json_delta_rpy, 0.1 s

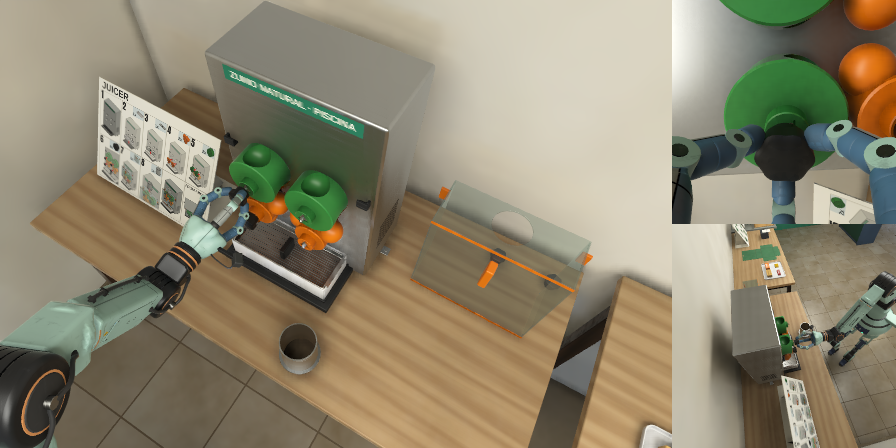R 697 -120 310, 90 -43 -1, 23 50 -84, 33, tips 0 -24 146, 21 13 146, -22 12 146. Base. Camera 162 -371 1095, 53 4 -84, 10 -99 2

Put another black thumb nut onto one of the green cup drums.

{"arm": {"grip": 0.13}}
